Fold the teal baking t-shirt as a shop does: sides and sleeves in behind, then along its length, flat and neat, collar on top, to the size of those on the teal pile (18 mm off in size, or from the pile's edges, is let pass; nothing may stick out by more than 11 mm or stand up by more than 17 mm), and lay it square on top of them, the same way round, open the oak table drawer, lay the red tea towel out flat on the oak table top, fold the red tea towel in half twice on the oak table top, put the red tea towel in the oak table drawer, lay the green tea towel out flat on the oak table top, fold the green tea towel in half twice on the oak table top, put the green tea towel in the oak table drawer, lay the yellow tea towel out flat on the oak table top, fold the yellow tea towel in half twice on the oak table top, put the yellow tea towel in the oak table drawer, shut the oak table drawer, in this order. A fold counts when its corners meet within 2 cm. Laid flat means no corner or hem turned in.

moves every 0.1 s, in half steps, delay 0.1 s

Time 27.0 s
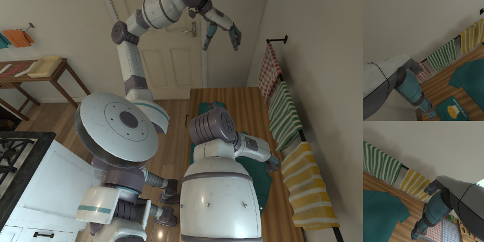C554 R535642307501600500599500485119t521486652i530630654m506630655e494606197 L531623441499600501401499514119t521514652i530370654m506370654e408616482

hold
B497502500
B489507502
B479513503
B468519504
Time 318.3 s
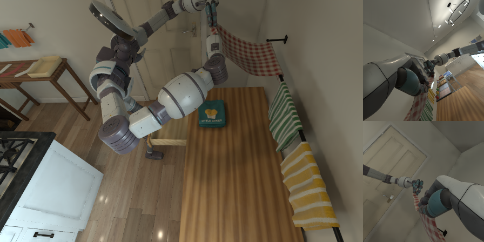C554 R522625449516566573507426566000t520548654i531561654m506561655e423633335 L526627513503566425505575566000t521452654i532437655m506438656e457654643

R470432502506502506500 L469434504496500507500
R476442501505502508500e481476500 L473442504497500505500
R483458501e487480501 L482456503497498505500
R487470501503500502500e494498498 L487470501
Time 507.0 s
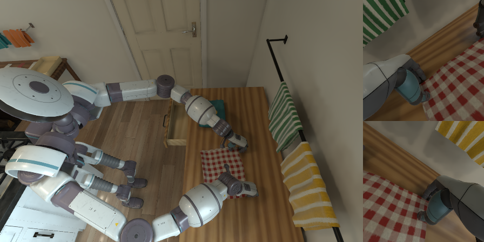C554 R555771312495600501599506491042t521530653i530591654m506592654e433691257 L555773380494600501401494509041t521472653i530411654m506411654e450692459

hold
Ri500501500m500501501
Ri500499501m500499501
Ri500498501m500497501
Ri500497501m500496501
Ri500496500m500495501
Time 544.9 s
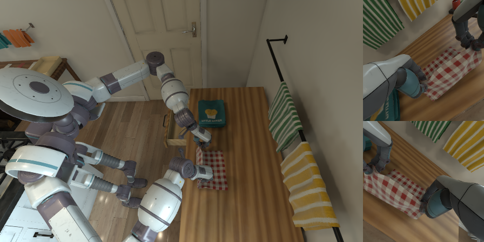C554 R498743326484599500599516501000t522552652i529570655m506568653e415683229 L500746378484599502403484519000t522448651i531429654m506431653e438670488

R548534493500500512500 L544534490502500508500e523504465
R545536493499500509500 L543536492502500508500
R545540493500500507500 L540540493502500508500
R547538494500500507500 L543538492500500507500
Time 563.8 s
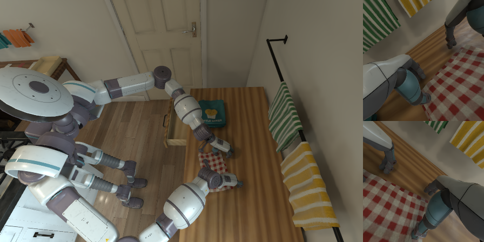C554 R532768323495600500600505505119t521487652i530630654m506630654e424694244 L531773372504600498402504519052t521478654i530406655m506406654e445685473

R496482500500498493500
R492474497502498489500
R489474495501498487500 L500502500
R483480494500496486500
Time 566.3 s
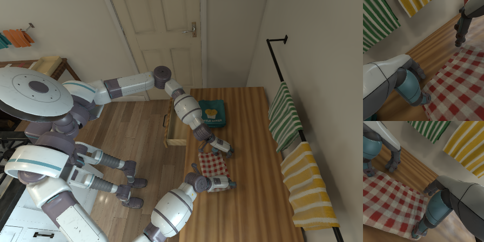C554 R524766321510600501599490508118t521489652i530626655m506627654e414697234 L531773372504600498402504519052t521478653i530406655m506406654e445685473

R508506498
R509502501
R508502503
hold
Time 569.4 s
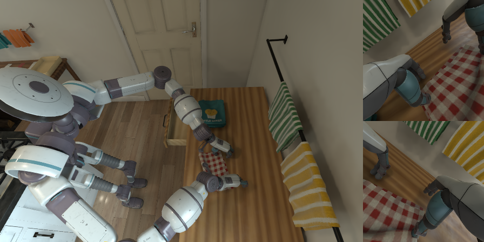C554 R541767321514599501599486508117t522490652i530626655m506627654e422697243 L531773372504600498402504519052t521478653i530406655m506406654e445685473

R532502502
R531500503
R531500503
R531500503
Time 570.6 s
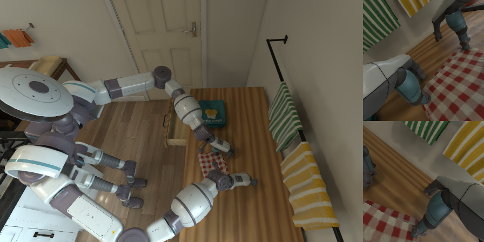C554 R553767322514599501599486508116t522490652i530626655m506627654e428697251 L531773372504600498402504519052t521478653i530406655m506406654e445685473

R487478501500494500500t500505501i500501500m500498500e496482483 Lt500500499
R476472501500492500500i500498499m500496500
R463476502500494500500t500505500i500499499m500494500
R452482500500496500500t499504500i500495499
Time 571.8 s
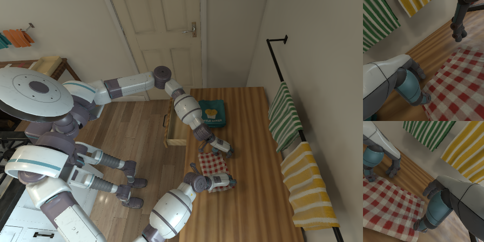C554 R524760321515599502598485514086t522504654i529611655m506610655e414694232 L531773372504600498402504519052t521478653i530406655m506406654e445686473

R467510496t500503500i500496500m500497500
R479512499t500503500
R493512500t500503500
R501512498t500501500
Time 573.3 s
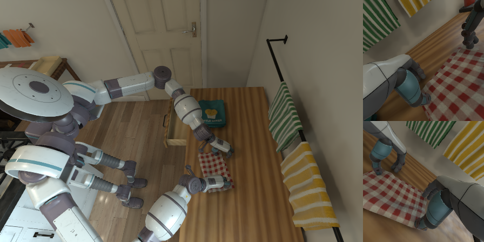C554 R518764320514599502598486514076t521510654i530606655m506606655e409696229 L531773372504600498402504519052t521479653i530406655m506406654e445686473

hold
hold
R504508500
R509514501
R512516503501500503500
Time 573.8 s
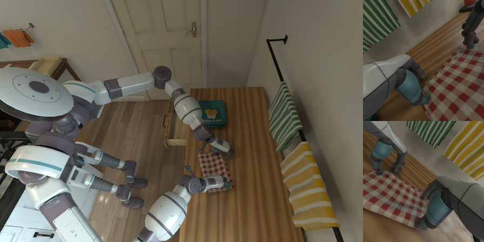C554 R518765320514599502598486514076t521510654i530606655m506606655e410697229 L531773372504600498402504519052t521478653i530406655m506406654e445685473

R515512503500500504500
R515510503498500506500e517492514
R511510502500500507500e516490513
R506508502500500507500
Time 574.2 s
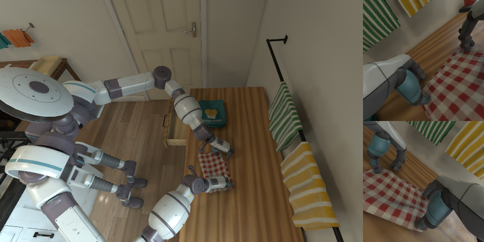C554 R521768321511599501598489514076t521510654i530606655m506606655e412697232 L531773372504600498402504519052t521478653i530406655m506406654e445685473

R506506502498500506500
R506506502498500506500
R504506500498500506500
R503506499498500506500
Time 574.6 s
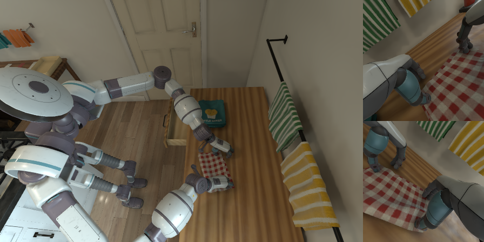C554 R522769321506600501599494514076t521509654i530606655m506606655e415696234 L531773372504600498402504519052t521478653i530406655m506406654e445685473

R503504499498500506500t500501500
R503504499t500501499
hold
hold
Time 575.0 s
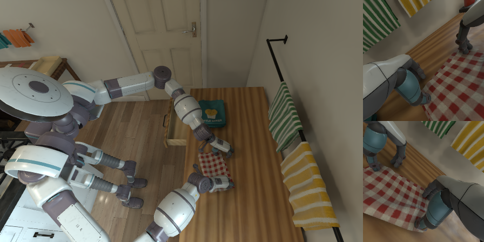C554 R522770321502600500599498514076t521509653i530606655m506606655e416695235 L531773372504600498402504519052t521478653i530406655m506406654e445685473

Rt500501500
hold
hold
R500502500t500502501
R500504500
R500506500
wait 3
R502508501
hold
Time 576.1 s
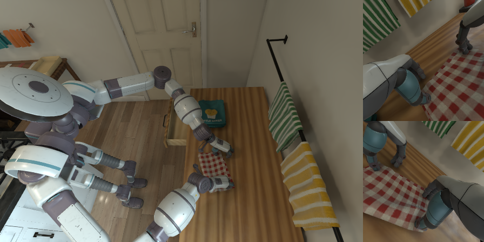C554 R522770321501600500599499514076t521509653i530606655m506606655e416695235 L531773372504600498402504519052t521478653i530406655m506406654e445685473

Rt500502500 Lt500500499
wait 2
Ri501501500
Lt500500501
hold
R501508498502500501500
hold
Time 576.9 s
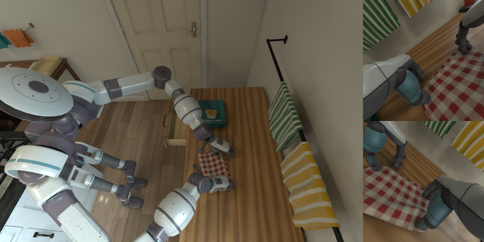C554 R522770321501600500599499514076t521510653i530606655m506606655e416695235 L531773372504600498402504519052t521478653i530406655m506406654e445685473

hold
Rt501500500i500503500m500502500
R504506500t501499499m500503500
R506508502t501497499i499505499m500505500
R506508502t501497500m500505500 Lt500501500
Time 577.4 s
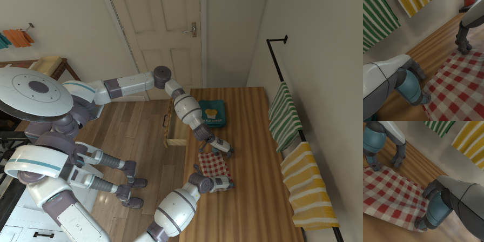C554 R522770321500600501599500514078t521509653i530608655m506608654e416695236 L531773372504600498402504519051t521478653i530406655m506406654e445685473

R506506499t501497500i500504499
R506506499t501496501i500504500m500505500
R504506500t501498501i500501501m500503500
R504506500t501496501i500502501m500505500
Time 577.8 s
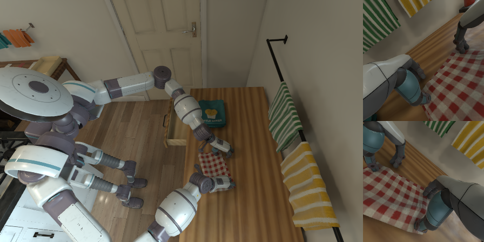C554 R524770321500600501599500514087t521505653i530613654m506612654e417695236 L531773372504600498402504519052t521478653i530406655m506406654e445685473

R504508500t501496500
hold
Rt501497500
hold
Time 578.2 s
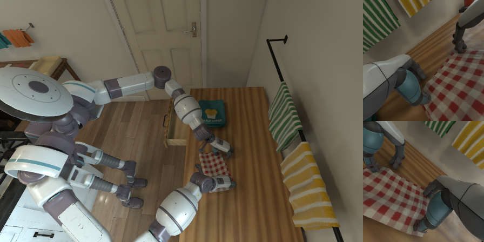C554 R524770321500600501599500514093t521501654i530614655m506616654e418695237 L531773372504600498402504519052t521478653i530406655m506406654e445685473

hold
Rt501499500
Rt501505500i500497500m500498500
Rt501511500i500493500m500496500
Rt501514501i500491501m500494500
Rt501513500i500492500m500494500
Rt500508500
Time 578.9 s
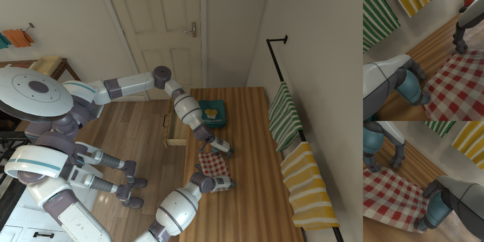C554 R524770322500600501599500514080t521509654i529608655m506611654e418695237 L531773372504600498402504519052t521478653i530406655m506406654e445685473

R501508498t500504500m500497500
Ri500498500m500496500
hold
Rt501500500i500501500m499500500 L503504499
Rt500494500i500507500m500506500
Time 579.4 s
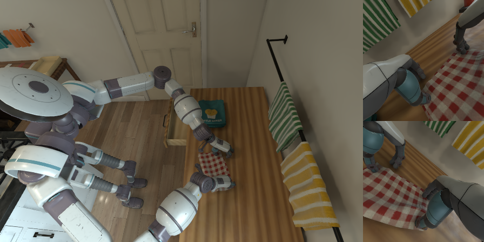C554 R524770322500600501599500514072t521512654i529604655m506606654e418695237 L531773372504600498402504519052t521478653i530406655m506406654e445685473

R504508498t500490500i500511500m500509500
Rt500489499 L500504500
Rt500490499i501507499m500504500 L500506500
Rt501492499
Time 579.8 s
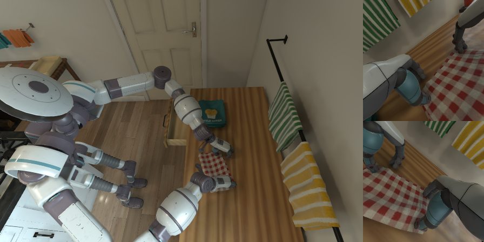C554 R525770322500600501599500514087t521505654i529613655m506613654e418695237 L531773372504600498402504519052t521478653i530406655m506406654e445685472

Ri501504499
Ri500502500
Rt500496500i500502500m500502500
hold
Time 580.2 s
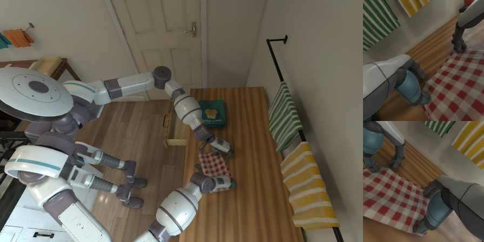C554 R525771322501600501599499514098t522498653i530618654m506614654e418695237 L531773372504600498402504519052t521478653i530406655m506406654e445686472

R494504498500502500500t500499500i499500500m500502500 L497504501500502500500
R487504499500504500500 L493504500
R476504501500506500500t500502501i500499501m500501501 L486506500501504498500
R467504503500506500500i500498501 L478506500499508497500
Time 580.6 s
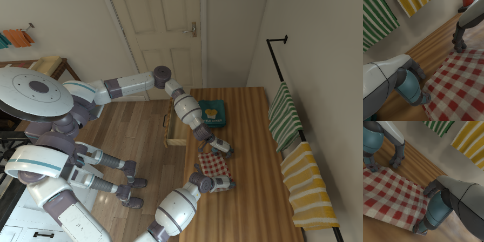C554 R523771321501600501599499512100t521497653i529618654m506617654e417696236 L530773372503600498402504520051t521477653i530406655m506406654e445685473

R460504503499508502500t500502501 L474506500498508499500t500502500
R456506502499510502500t500508501i500494501m500497500 L473506502500508500500
R456506502499510502500t500515501i500490501m500494500 L473506502500510500500t500503500
R454506501501510503500t501520501i500487501m500492500 L471506500500510500500t500504500
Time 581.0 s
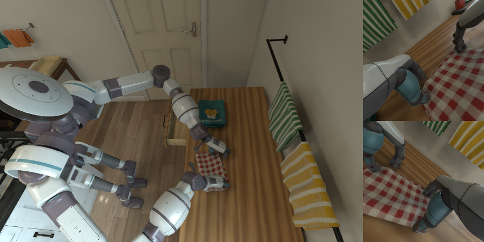C554 R513771322502600500600498505089t521505654i530614655m506615655e412698233 L524773372504600498404504528050t521476653i530406655m506406654e442686477

R453506503501510503500t501515500 L471508500500510500500
R453506503499508502500t501506499m500496499 L469508499500510500500
R454506501498508503500t500499499i500496499m500497500 L471506498500510500500t501504501
R454506501500510504500i500495499m500496500 L471506498499510502500
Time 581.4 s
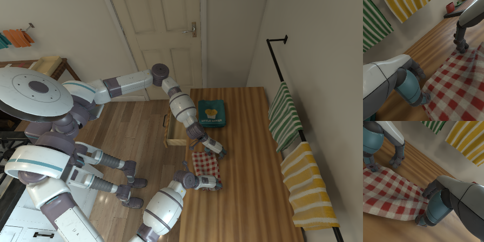C554 R503771323502600500600498498069t522518654i530607656m506609654e408700230 L518773372504600498406504535051t521477653i530406655m506406654e440686480

R454506501501510503500t499498499m500496500 L472508499499510502500t501505501
R454506501499510502500m500496500 L469508499500508500500
R456506502498508503500i500497500m500496500 L471506498500508500500
R460506503500508504500t500499500i500497500 L475506498500508500500
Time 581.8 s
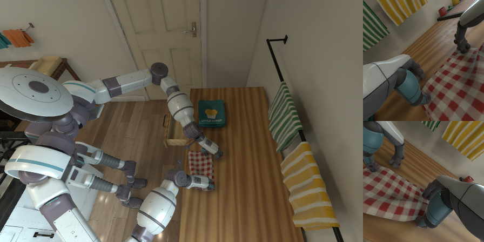C554 R494771323502600500600498491068t522516653i530604655m506604654e405703228 L512773371503600498409504541052t521478653i530406655m506406654e439685483

R470506502501506503500 L481508500498506499500
R478506500501504503500m500498500 L486506500498504499500
R486506500 L490506501t502503501
R496506500498502503500
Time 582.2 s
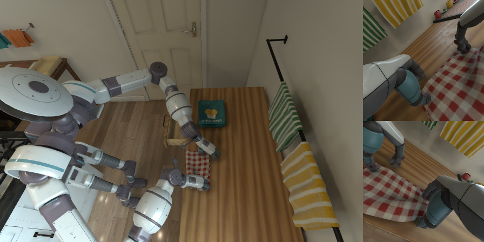C554 R489771324502600501599498488067t522515653i530603655m506603654e403704227 L509773371503600497410504544052t521479653i530406655m506406654e438686485

hold
Rt500499500
R500500500500500500500
Ri500499500m499500500
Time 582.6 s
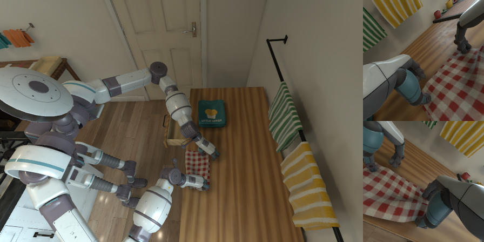C554 R489771324502600500599498487067t521515653i530602655m506602654e404704227 L508773371503600497410504544052t521478654i530406655m506406654e437686485

R498498499501500503500t500499500i500501500m500501500 L500508500t502503500
R497492498t500495500i500504500m500505500
R498486499t500498500i500501500m500501500
R497480501t500496500i500503500m500504500 Lt502503500
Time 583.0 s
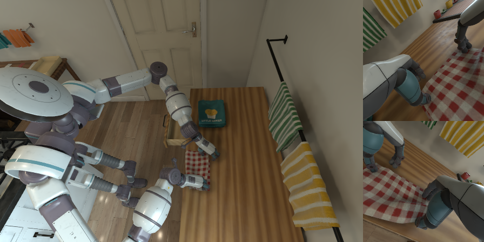C554 R488769324501600501599499487072t521512653i530605655m506605654e403703226 L508773371503600497410504544052t521479653i530406655m506406654e438686485

R497476501t500498500i500501500m500501500
R498472499t500495500i500505500m500505500
R498470499t500499500i500501500m500501500
R496466500t500496500i500504500m500504500 Lt502502500
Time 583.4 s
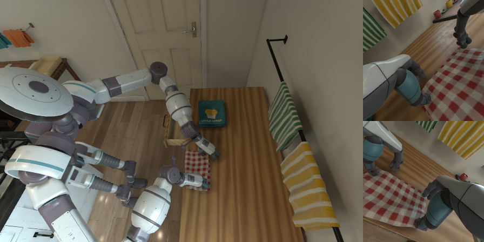C554 R488763324501600501599499487079t521508653i530608655m506608654e403701226 L508773371503600497410504544052t521479653i530406655m506406654e437686485

R494464501t500494500i500506500m500506500e505478496
R499474502t500490500i500509500m500509500
Ri500508500m500508500 Lt502502501
Rt500495500
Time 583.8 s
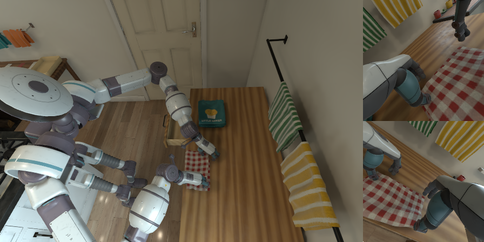C554 R487758324501600501599499487093t521501653i530615655m506615654e404698225 L508773371503600497410504544052t521478653i530406655m506406654e437685485

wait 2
R500500500t500499500i500501500
Rt500496500i500505500m500503500
Rt500492499i500508499m500507500
Rt501491499m500510501
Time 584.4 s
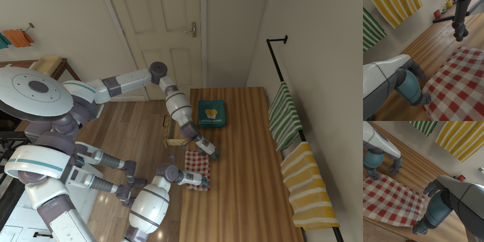C554 R487758324501600501599499487105t521495653i530622655m506620654e404698225 L508773371503600497410504544052t521478653i530406655m506406654e437685485

Rt501492499i500507499m500509500
hold
Lt502502500
hold
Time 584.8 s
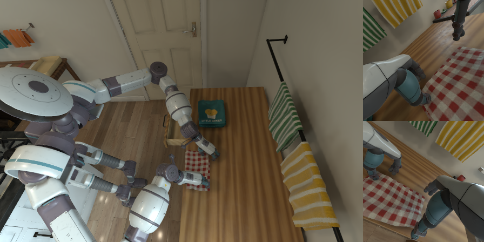C554 R487758324501600501599499487119t522486652i530630653m506630654e404698225 L508773371503600497410504544052t521478653i530406655m506406654e437685485

hold
Lt502501501
hold
hold
hold
hold
hold
hold
hold
Lt502502500
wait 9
Lt503501500
Rt499503501i500497501m500497500
R500500500499500497500
R498500499499498494500t499505501i500496501m500499500
R498500499500496493500t500504501i500496500m500497500
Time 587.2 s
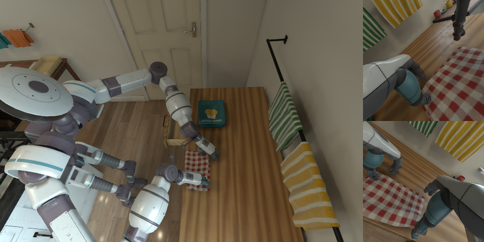C554 R487758324503600500599497488118t521489653i530627654m506628654e404698225 L508773371503600497410504544052t522478653i530406655m506406654e437685485

R498500499498498492500t500505501i500498500m500498500 Lt502501500
R497500498498498492500t500502500m500499500
R497502501498498492500t500504500i500497500m500497500
R497502501500498493500t500504500i500494500m500495500
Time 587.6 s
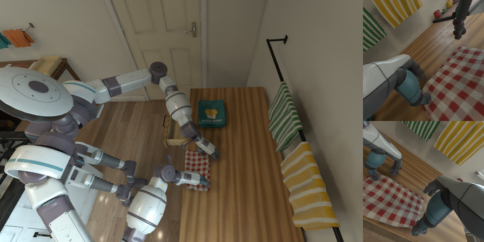C554 R486757324509600499599491490111t521494653i530625654m506626654e402699224 L508773371503600497410504544052t522478653i530406655m506406654e437685485

R497502501500498493500t500505500m500495500 Lt502501501
R499502497499498494500t500505500i500495500m500495500
R498504499t500504500i500495500m500495500
R500506500t500504500i500495500m500495500
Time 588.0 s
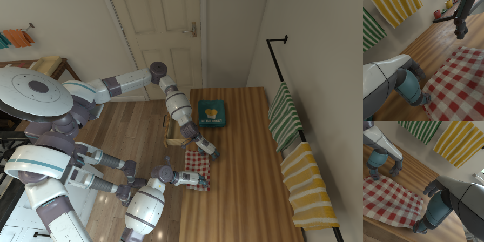C554 R486758323513599499599487491098t522500653i530617654m506620654e401700223 L508773371503600497410504544052t521478653i530406655m506406654e437685485

R500508500t500504500i500496500m500495500
R500508500t500504500i500496500m500495500
R497510501t500504500i500496500m500495500
R497512501t500504500i500496500m500495500
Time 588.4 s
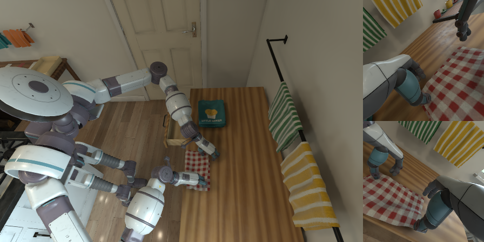C554 R486759324513599499599487491087t522505653i530611654m506613654e400701223 L508773371503600497410504544052t521478653i530406655m506406654e437685485

R500514500t500501500i500498500m500499500
R500512500t500506500i500495500m500498500
R500512500t500501500i500497500m500498500
R498512499t500504500i500496500m500495500
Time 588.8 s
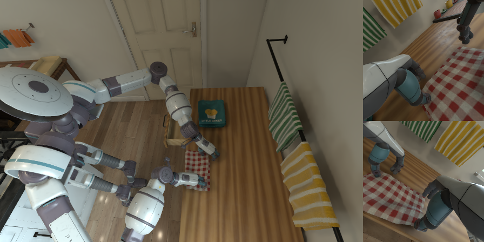C554 R485762324513599499599487491079t522508653i530607654m506610654e400702223 L508773371503600497410504544052t521478653i530406655m506406654e437685485

R498514499t500504500i500497500m500495500e500500500
R499514502i500497500m500495500
R500514500t500502500i500497500m500499500
R500510500t500499500i500499500m500499500
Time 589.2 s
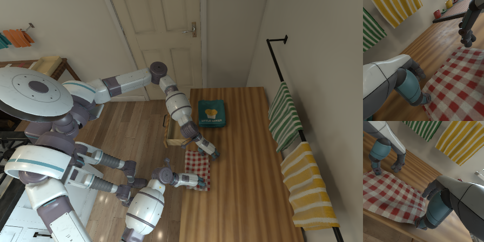C554 R485765324513599499599487491071t522512653i530603654m506604654e399703223 L508773371503600497410504544052t521478653i530406655m506406654e437685485

Rt500502500i500498500m500499500
Rt500509500i500495500m500497500
Rt500501500i500501500m500499500
R500502500i500502500
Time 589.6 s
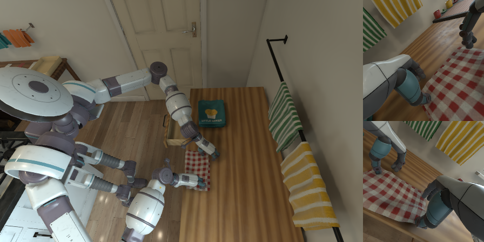C554 R485765324513599499599487491064t522517653i530599654m506603654e399703223 L508773371503600497410504544052t521478653i530406655m506406654e437685485

R503506499
R508514498
R513516499501500503500
R514516500501500506500
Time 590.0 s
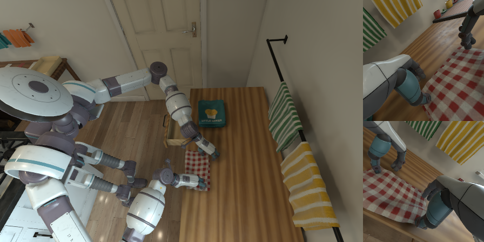C554 R486767324512599499599488491069t521514653i530602654m506603654e400704224 L508773371503600497410504544052t521478653i530406655m506406654e437685485

R514512500500500507500
R510510499500500507500
R508510498501500506500
R507510500501500506500
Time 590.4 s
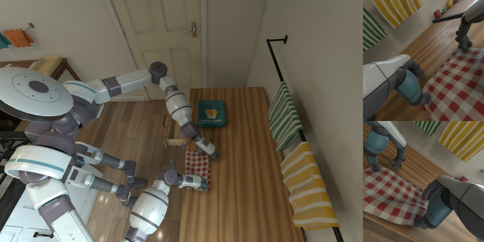C554 R488769323508600499599492491069t521513653i530602654m506603654e401704225 L508773371503600497410504544052t521478653i530406655m506406654e437685485

R506508499500500507500
R506510499500500507500
R506508499500500507500t500501500 Lt501502500
R506508499501500506500
